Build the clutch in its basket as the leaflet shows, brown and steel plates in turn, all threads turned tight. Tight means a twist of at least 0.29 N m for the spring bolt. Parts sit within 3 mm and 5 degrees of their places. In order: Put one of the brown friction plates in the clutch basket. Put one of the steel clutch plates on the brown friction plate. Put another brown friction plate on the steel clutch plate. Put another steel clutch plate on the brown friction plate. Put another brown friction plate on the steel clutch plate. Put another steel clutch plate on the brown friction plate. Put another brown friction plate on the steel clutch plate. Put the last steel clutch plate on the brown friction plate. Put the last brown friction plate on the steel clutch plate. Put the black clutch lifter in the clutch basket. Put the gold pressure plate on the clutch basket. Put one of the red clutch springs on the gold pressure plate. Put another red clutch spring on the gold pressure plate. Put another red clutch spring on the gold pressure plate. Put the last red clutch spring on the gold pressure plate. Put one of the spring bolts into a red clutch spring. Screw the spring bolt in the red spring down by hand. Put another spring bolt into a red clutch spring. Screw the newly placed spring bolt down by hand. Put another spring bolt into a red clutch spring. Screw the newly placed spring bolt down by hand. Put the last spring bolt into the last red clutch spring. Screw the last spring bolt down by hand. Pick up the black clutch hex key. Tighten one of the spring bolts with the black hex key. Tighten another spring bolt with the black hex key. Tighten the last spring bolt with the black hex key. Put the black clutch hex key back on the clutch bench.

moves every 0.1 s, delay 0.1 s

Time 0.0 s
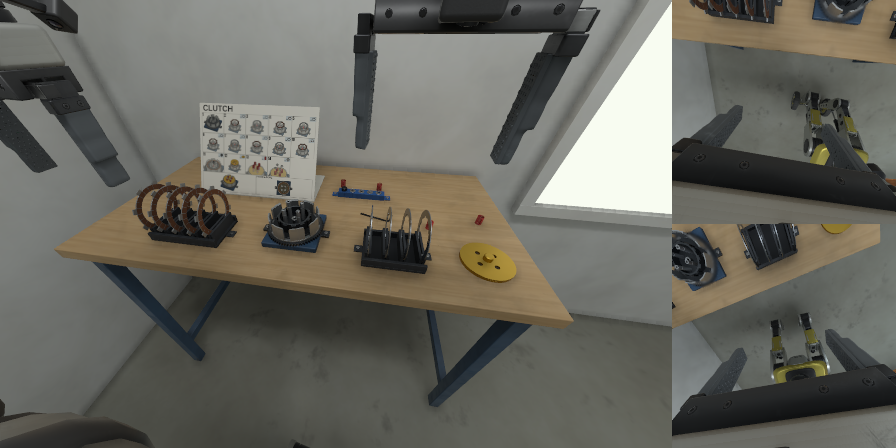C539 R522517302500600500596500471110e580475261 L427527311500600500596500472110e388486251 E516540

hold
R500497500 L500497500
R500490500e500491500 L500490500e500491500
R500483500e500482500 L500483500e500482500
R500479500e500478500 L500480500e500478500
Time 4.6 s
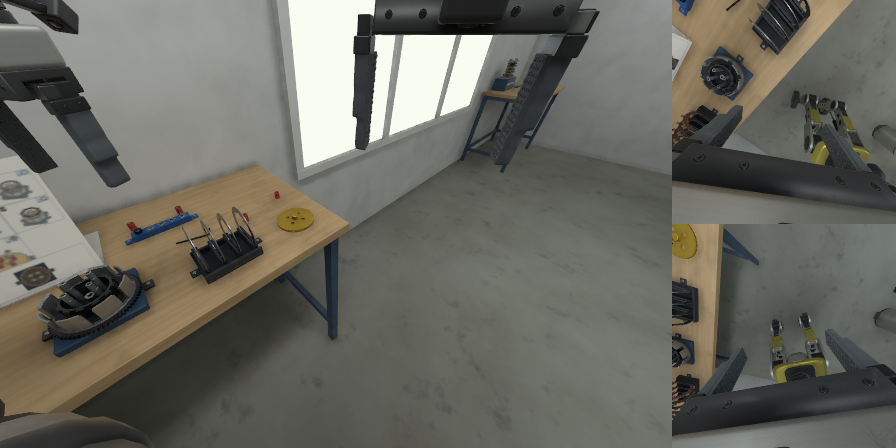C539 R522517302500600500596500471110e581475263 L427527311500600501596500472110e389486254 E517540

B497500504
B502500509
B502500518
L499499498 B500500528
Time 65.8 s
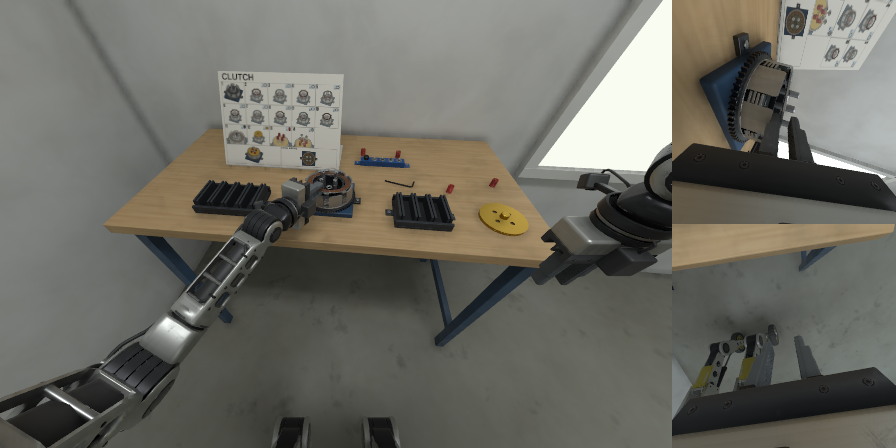C547 R591582299500600500600500500030e631527239 L489591374546521586510402518013e428593264 E500547

L492498486
L495499492
L499498498
hold
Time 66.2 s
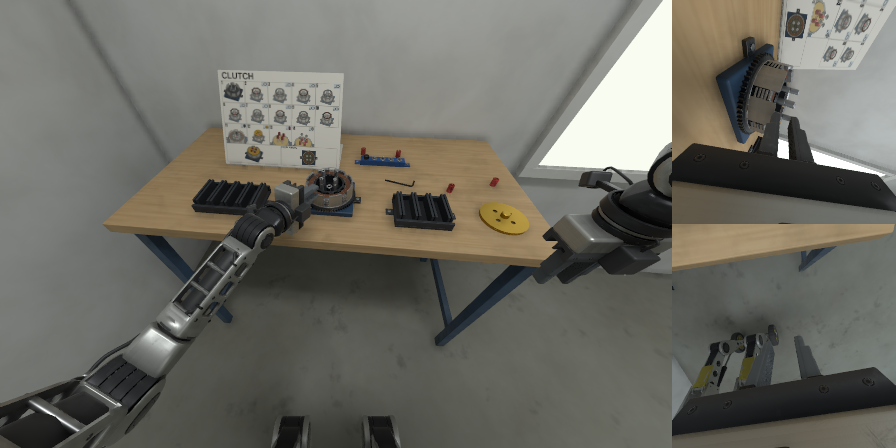C547 R591582299500600500600500500030e631527239 L487590369546521586510402519013e426594261 E500547

hold
hold
L492496486
L483493472499500501500
L475493464496502508500
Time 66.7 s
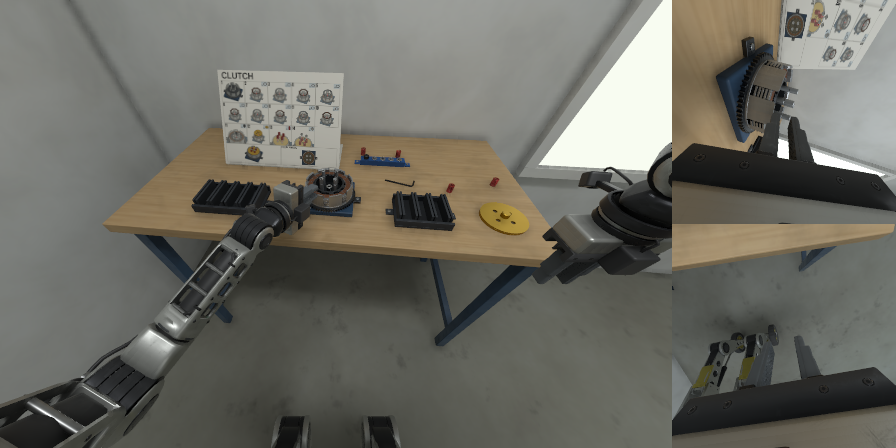C547 R591582299500600500600500500030e631527239 L485589365546522586510402519013e422594256 E500547

L471495463493503515517
L467497464491505520500
L464498466489507523500e447466500
L461498468488508524500e447458504
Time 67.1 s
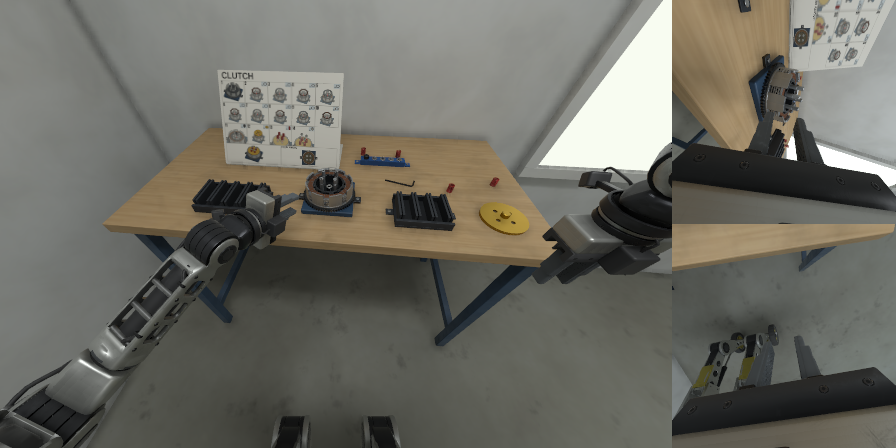C547 R591582299500600500600500500030e631527239 L472587350544541580533410528030e403585252 E500547

L460499469488509524500
L460499468487511523500
L459498468486512522500
L459497468486513521500
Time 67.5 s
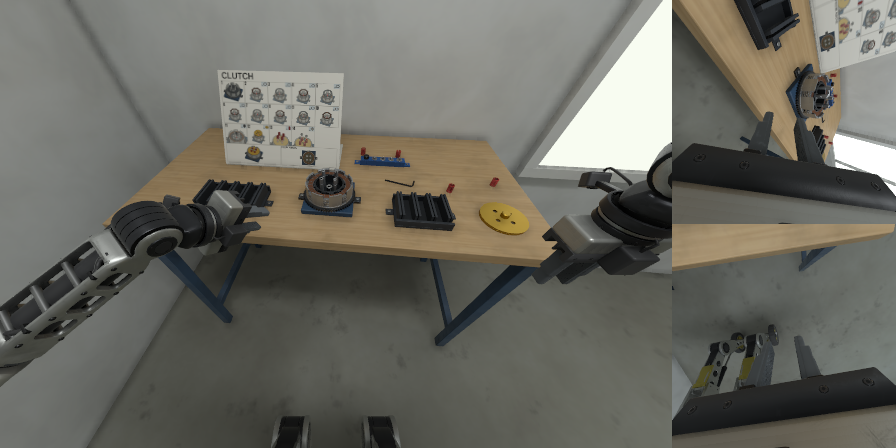C547 R591582299500600500600500500030e631527239 L458586338537564567561429535030e388571252 E500547

L459497467486513521500
L459497466485514520500
L459497467485515518500
L458496467484516517500
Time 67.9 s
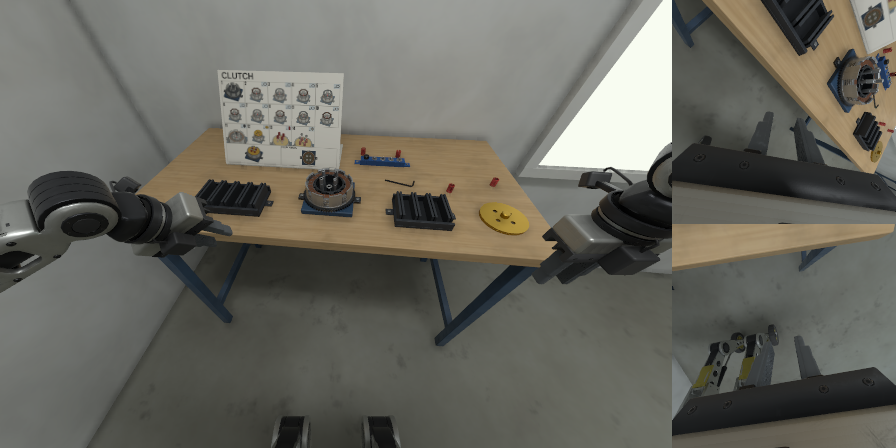C547 R591582299500600500600500500030e631527239 L438585322523587543587462530030e375547247 E500547

L458496467483517516500
L459495466482517515500
L460495467482516514500
L464495471484515511500
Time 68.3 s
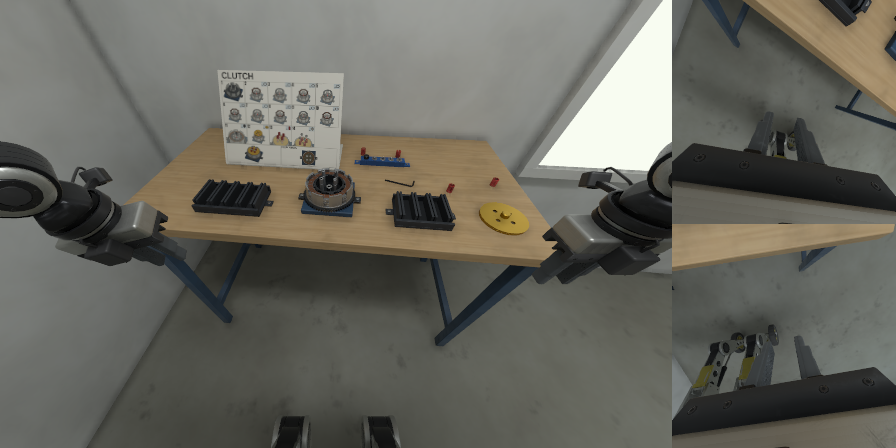C547 R591582299500600500600500500030e631527239 L423584310511598519598486516030e372535243 E500547

L471496476487512508500
L483497486492507505500
L494499495
hold
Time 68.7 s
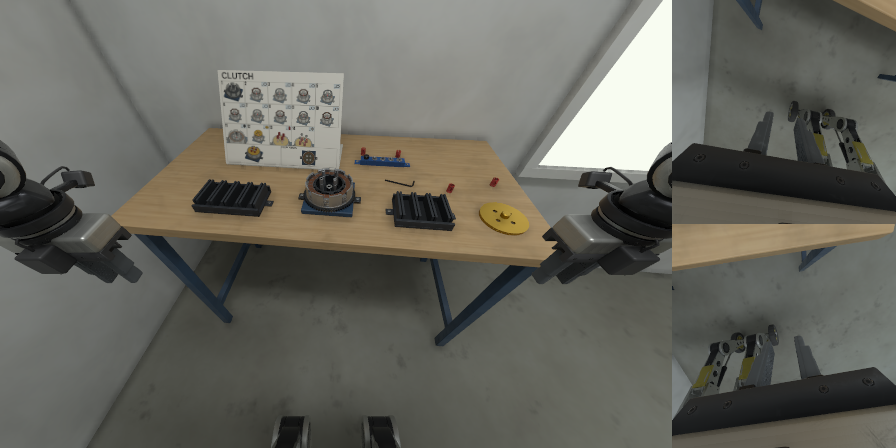C547 R591582299500600500600500500030e631527239 L411582300500600500600500499030e371527240 E500547

hold
B504500504
B514500515
B529501530
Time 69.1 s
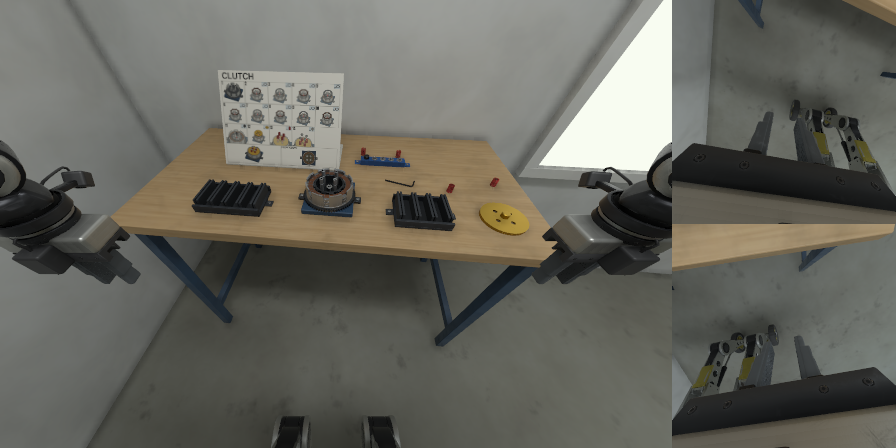C547 R591582300500600500600500500030e631527242 L411582300500600500600500500030e371527240 E500547

R499501503 L499501502 B543502544
B553502554
B559503560
B559503561
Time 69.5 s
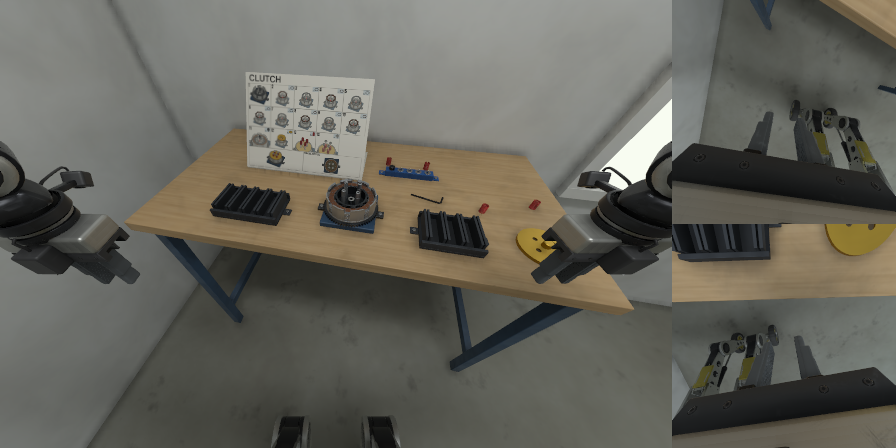C547 R591582300500600500600500500030e630527246 L411582300500600500600500500030e371526240 E500547

B554503556
B545502547
B533502534
B518501519
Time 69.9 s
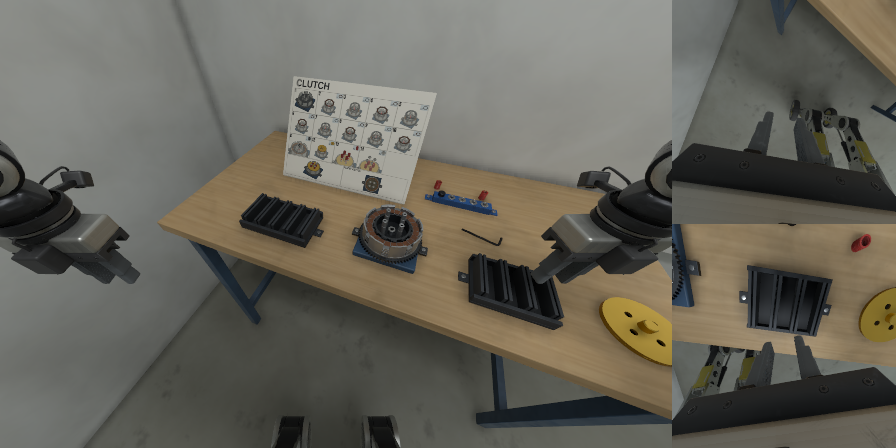C547 R591582300500600500600500500030e631527239 L411582299500600500600500500030e371526239 E500547

B507500502
R501499497 L501499499 B509500484
B520499468
R501501502 B534498454
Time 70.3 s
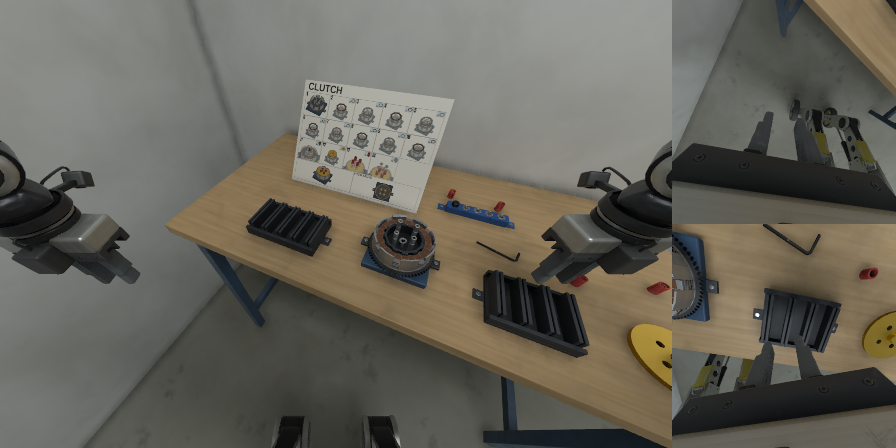C546 R591582300500600500600500500030e631527240 L411582300500600500600500500030e371527244 E500547

L500501503 B543498442
L501500501 B549497434
B551497430
R501500500 B551497430
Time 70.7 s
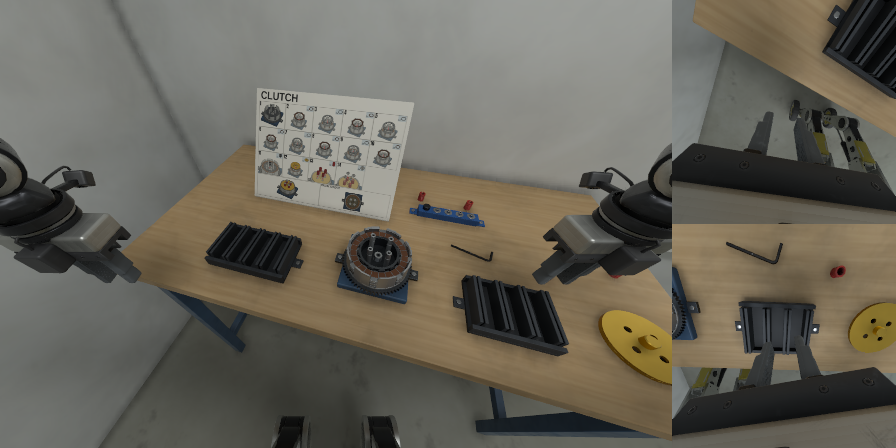C547 R591582299500600500600500500030e631527239 L411582300500600500600500500030e371528240 E500547

B548497434
B542498443
B532498455
B521499469
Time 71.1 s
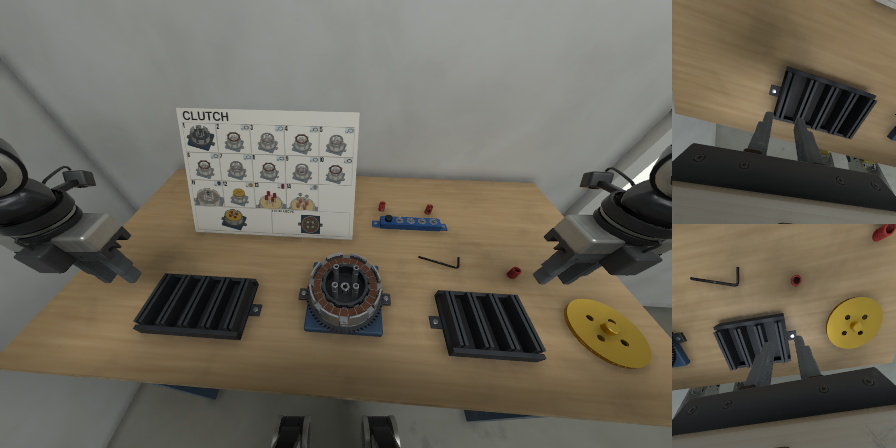C547 R591582299500600500600500500030e631527238 L411582300500600499600500500030e371528243 E500547

R499499499 B510500485
L499499498
hold
R500500500 L500500499
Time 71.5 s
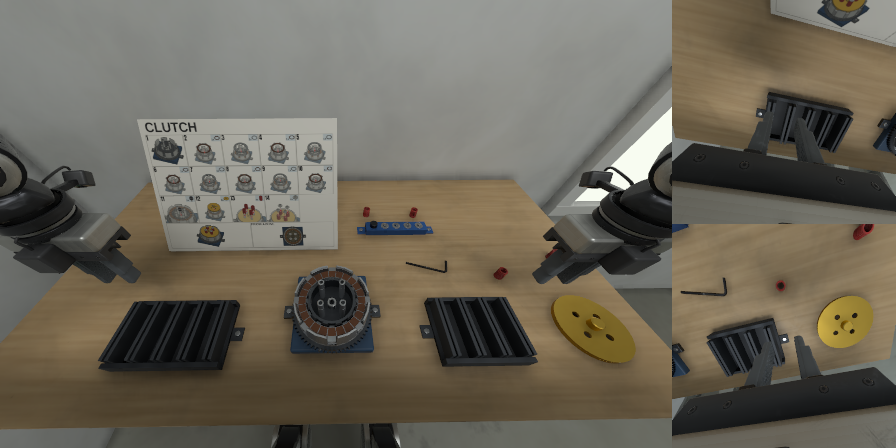C547 R591582299500600500600500500030e631527239 L411582300500600500600500500030e371527240 E500547

hold
hold
hold
R488503510500500500496
